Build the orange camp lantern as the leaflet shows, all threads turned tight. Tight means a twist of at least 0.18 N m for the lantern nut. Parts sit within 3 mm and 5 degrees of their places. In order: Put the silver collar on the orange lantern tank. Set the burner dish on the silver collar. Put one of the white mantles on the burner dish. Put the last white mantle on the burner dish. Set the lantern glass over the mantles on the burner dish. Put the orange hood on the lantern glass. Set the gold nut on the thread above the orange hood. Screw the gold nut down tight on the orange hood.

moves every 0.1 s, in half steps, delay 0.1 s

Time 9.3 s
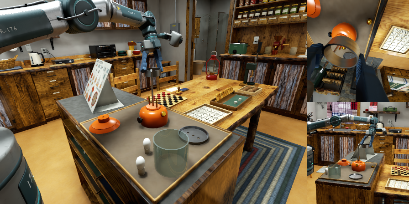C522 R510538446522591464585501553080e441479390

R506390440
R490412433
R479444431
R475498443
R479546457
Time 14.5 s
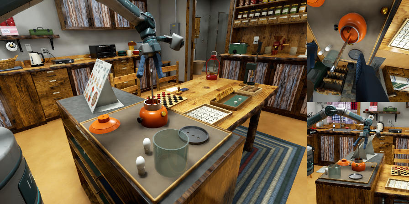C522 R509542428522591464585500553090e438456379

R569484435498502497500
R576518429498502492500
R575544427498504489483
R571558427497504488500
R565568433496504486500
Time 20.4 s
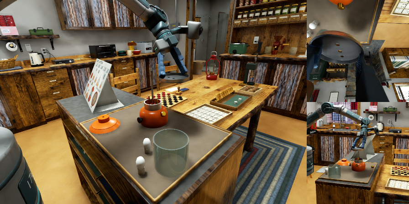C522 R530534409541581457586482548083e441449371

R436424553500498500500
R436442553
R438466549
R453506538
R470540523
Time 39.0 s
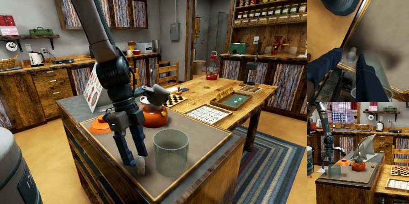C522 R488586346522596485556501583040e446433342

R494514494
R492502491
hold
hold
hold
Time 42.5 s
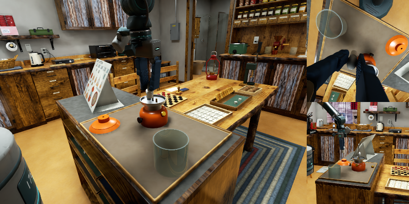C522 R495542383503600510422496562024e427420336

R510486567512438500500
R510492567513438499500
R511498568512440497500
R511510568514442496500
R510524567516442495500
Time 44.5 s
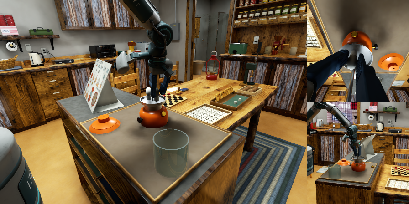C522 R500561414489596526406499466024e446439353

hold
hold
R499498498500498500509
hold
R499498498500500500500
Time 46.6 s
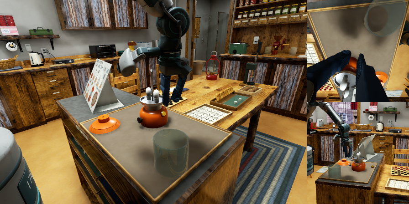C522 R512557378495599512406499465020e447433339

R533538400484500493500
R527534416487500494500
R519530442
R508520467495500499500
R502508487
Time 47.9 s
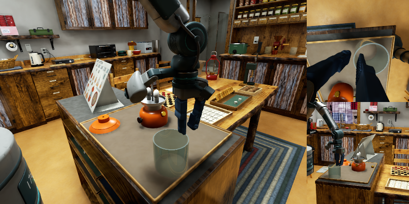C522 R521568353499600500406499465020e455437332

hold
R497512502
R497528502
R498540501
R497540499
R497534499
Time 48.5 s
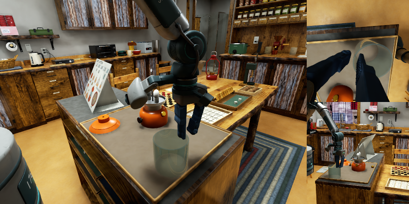C522 R521574353499600500406499465020e457440333

R497524499
R501512502
R507502503
R507496503
R501496502
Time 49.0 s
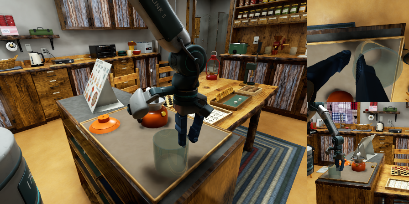C522 R522580353499600500406499465020e461444334

hold
R498498501502500499480
hold
hold
hold
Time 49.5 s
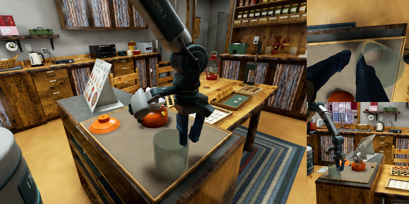C522 R522580353500600500406500466017e461444334

hold
R496496500
R496492500
R496472500
R497450499
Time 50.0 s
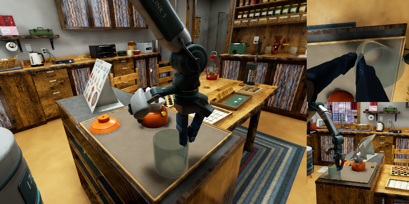C522 R522580353500600501406500465005e460444334

R497442499
R497446499
R498466501
R498486501
hold
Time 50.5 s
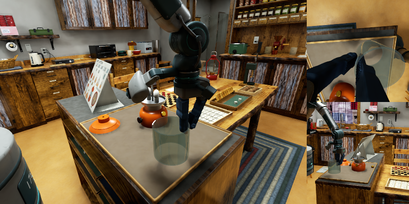C522 R523568353500600501406500465005e455438332

hold
R493480516
R490458534
R486436555
R485422568
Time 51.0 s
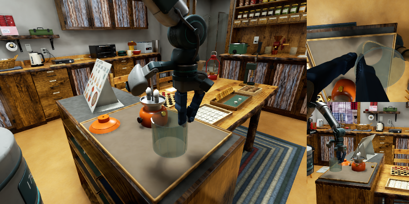C522 R522563358500600500406500465005e453436333

R483412573
R483410576
R484410578
R484412578
R482412579
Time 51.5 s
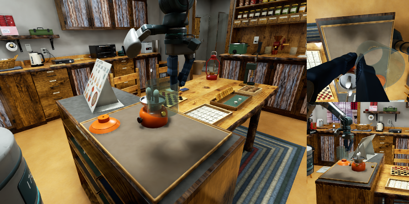C522 R518540379500600500406500466004e443430339

R482412579
R483414580
R484416582
R483420585
R480424587
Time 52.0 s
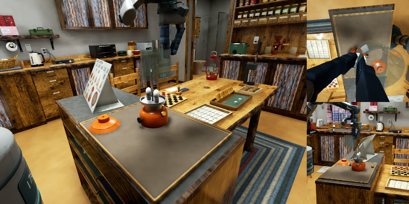C522 R514517401500600500406500465004e438429346

R479432590
R481444589
R484480575
R487516557501500502500
R491536528
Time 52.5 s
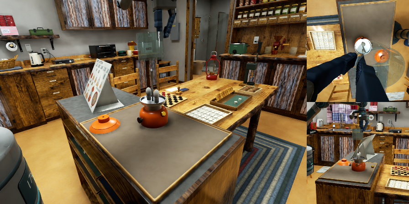C522 R510506424500600500406500465005e439437358

R495538508
R498522497
hold
hold
hold
hold
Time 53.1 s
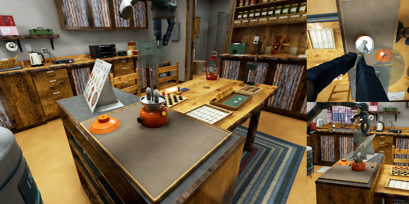C522 R510513427499600500406499465004e440439361

hold
R499498494
hold
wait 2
R497504499
R498514497
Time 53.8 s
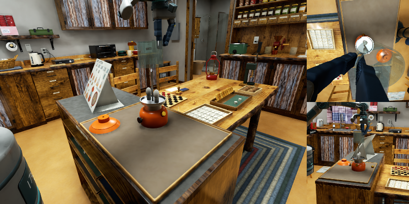C522 R510513426499600500406499465004e440439361

R498536497
R498556497
R499574498
R497582499
R496586498
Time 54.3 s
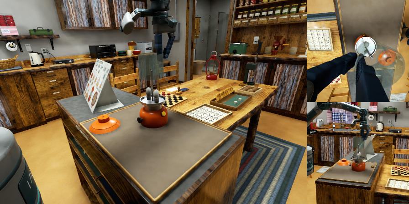C522 R510528426499600500406499466004e441441362

R498582497
R498574497
R498560497
R496542498
R498524497
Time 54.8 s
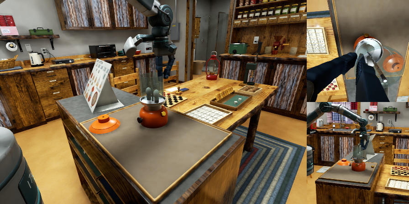C522 R510549426499600500406499466004e444447365

R498516497
R498514497
hold
R499500498
hold
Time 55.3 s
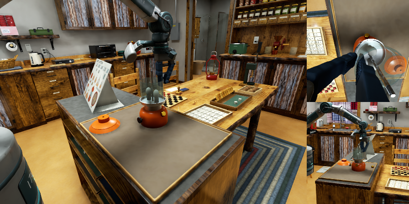C522 R509553426499600500406499466004e445448366

hold
R499498498500500500511
hold
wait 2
R496494498
R493484497
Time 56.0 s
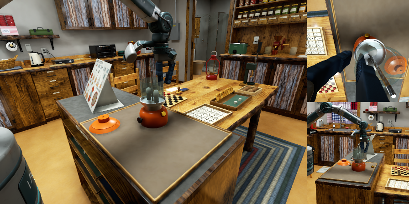C522 R510553426499600500406499466017e446449366

R492470495
R492446495500502500500
R492424495500506500500
R485404498500518500500
R469402495500534500500
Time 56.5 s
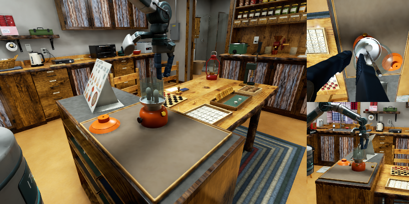C522 R508543426499600500405499467017e443444364

R442428493500544500500
R418462491500548500500
R400502493498552501500
R393532492498556501500
R393554492500558500500
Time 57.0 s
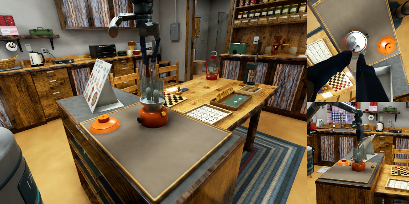C522 R491528425500600500400500508017e430431358

R397564492500558500500
R403570491501558502500
R409574492501552502500
R410576491501536502500
R411580493500518500540
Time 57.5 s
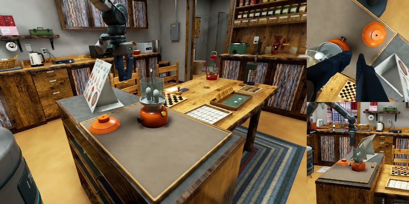C522 R464546423500600499418500557017e419426359

R415582491500508500540
R418584491501502502540
R422584491501500502537
R430578493
R446562493
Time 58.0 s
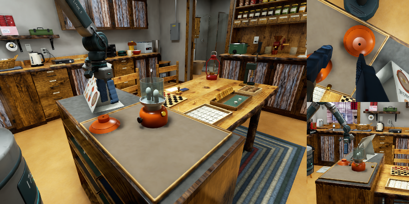C522 R441570422500600499424501565066e414430368

R464544494
R484520496
R495504496
hold
hold
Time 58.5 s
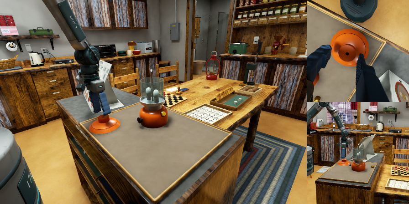C522 R433580421500600499424501565066e412434374

hold
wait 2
R502496499
hold
R501498497
hold
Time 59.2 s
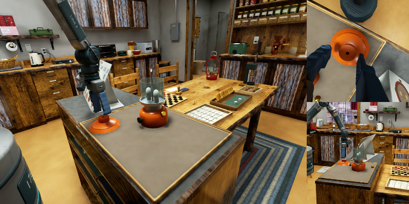C522 R433580421500600499424500565066e413434374

hold
R498516497502498499500
R500536496
R501542497
R502534499500500500490
R503518493
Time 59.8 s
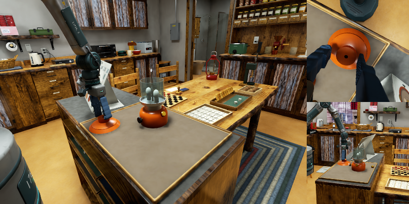C522 R433587421500600500423500564066e414438378

R505502490
hold
hold
hold
R499498498500500500489
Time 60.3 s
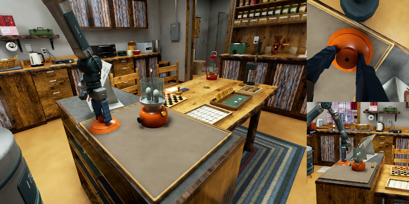C522 R434589420500600499423500564056e415440379

hold
hold
hold
R501488497
R501470497
R499456498
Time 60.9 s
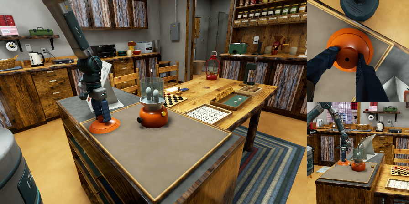C522 R434589420500600499423500564050e415439379

R499454498
R499466498
R501484497
hold
hold
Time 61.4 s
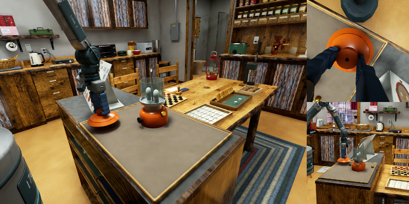C522 R434580420500600499423500564050e413434374

hold
R501474497
R506448499
R518420499
R531404500
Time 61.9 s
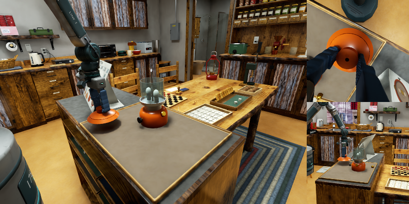C522 R434575420500600500423500564050e412431371

R542396500
R550396502
R559400504
R563404504
R568406504
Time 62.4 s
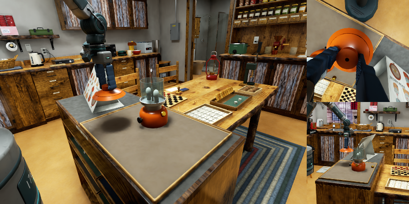C522 R446549422500600500423500564050e411422357

R570408504
R575412504
R580416505
R585422505
R587430506
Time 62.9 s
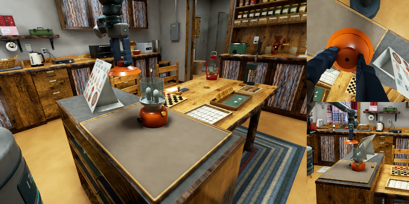C522 R467525424499600500423500564050e416421352

R592446505
R590464506
R573504505
R548538502
R522548501
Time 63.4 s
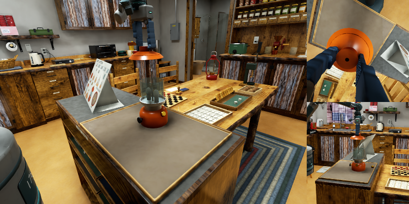C522 R490515426499600499423500564050e427428357

R503540498
R498522497
hold
hold
R499504498
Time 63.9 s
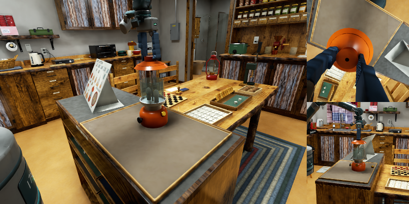C522 R493524426500600500423500564050e430431359

R499514498500502500500
R499520498
R498520497
R498522497
R498526497
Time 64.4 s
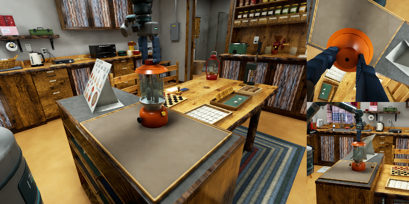C522 R493528426500600499424500565050e431432359

R501534497
R501542497
R498540497
R498528497
R499512498
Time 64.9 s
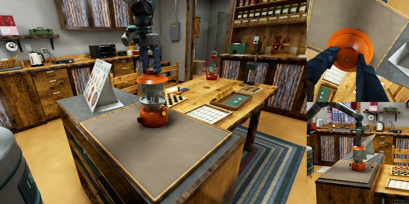C522 R493538426500600499424500565050e433435362

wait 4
R498498497
hold
hold
hold
R498500497500500500511
hold
hold
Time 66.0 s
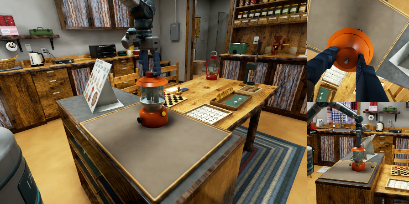C522 R493540426500600500424500565050e433435362

R499498498
R497492499
R494480501
R493458504
R491434508
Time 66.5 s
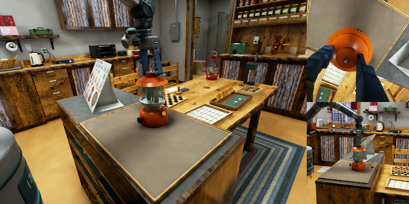C522 R493539426500600499424500565062e433435362

R484428524
R473442549
R470474574500500500471
R472512594
R484544598
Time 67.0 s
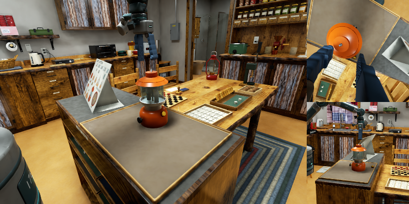C522 R488525437500600500424500565062e429435365

R500566589500502500500
R517580574502506499500
R529590560502508499500
R535596547503512501500
R541602534503512501500
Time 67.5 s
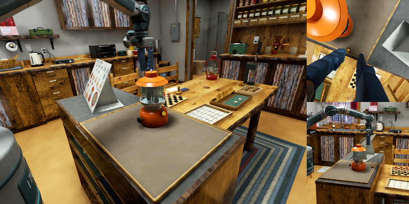C522 R489543460500600498426501567033e436459383

R545606520503512498500
R542608507503514498500
R536606494502512499500
R529604482502512499500
R519590477502508499500
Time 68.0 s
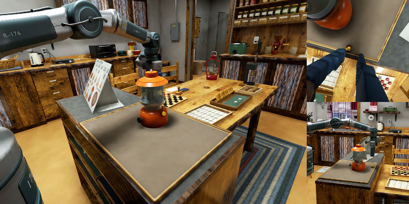C522 R500572465499600499435500576033e444487390

R507564477502504499500
R500536481502502499500
R498512489
hold
hold
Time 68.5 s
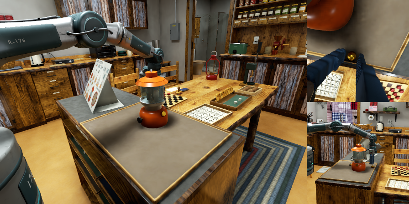C522 R502588461500600500438500579033e447492390

R500496496
R500496496
R500506496
R500524496
R500536496
R500536496
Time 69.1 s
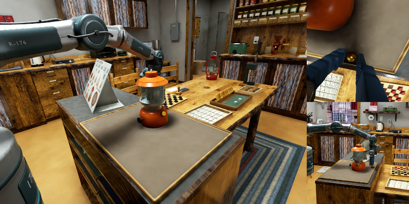C522 R502592461500600500438500579033e447494390

R499524494502500499497
R500510493
R500500493
hold
R500496496500500500489
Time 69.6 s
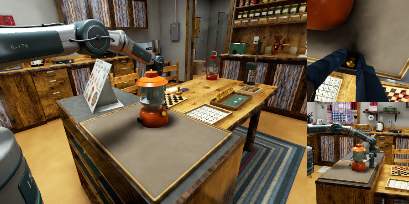C522 R503597460500600500438500579030e447497390

hold
hold
hold
R498494497500500500493
R497478495
R497462495
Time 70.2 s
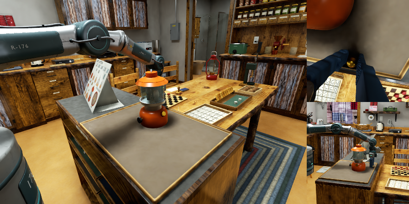C522 R503596460500600500438500579025e448498390

R498452497
R498458497
R498474497
hold
hold
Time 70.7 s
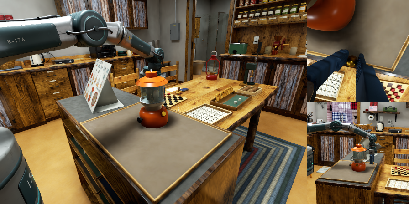C522 R503588460500600500438500579025e447491389

R500496496
hold
R499494494
R499494494
R499494494
hold
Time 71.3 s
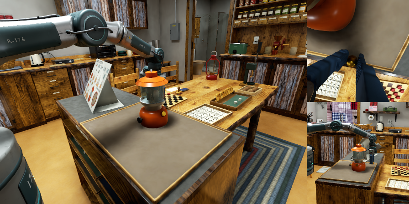C522 R503588460500600500438500579025e447491389

hold
R498482501
R498464508
R497444514
R495430515
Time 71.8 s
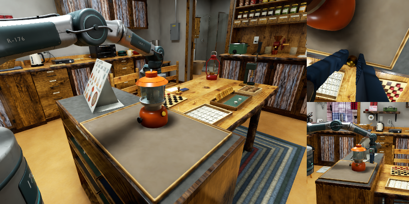C522 R503584461500600500438500579025e447490389

R490412515500494500500
R482398513500486500500
R472388503500472500500
R465386493500458500500
R461386477501452502500
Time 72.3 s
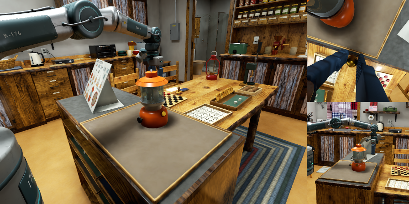C522 R500561466500600500430500571025e443482390

R458392462499450503500
R460398445498450501500
R465408430498450501500
R474420415501450502500
R488434402499452503500
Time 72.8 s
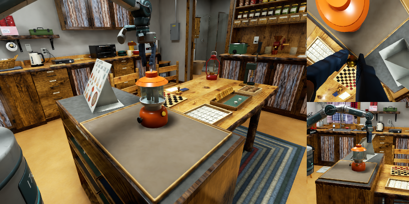C522 R489533456500600500405500531025e434451379

R502452391498458501500
R516468390498468501500
R525488398498482501500
R530506414
R527524437
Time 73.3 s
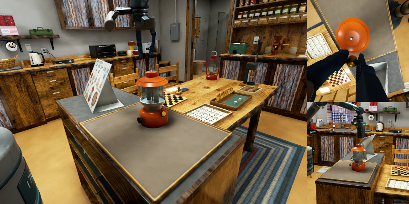C522 R491522429499600501400499497025e429431359

R519534458
R509534480
R502528492
R498514497
hold
